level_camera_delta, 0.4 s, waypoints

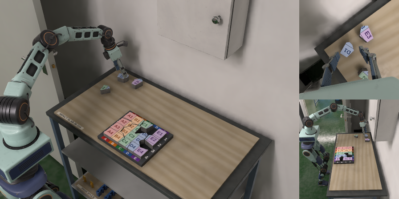R -200 1184 1644, 22 97 12, 50 -1 -87, 77. Base. Camera 2094, -2 65 76, 100 3 0

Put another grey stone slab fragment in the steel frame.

R497500515502498500500 B500500500
